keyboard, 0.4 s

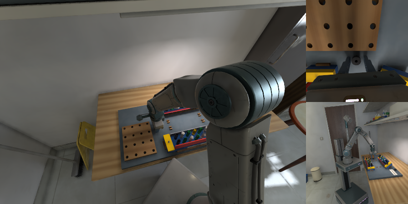R 16 634 326, 1 100 0, -32 0 95, 40. Base. Head 40 50. Camera 670, 0 77 64, 100 0 0

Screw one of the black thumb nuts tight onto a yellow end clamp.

> d1 s1 x40
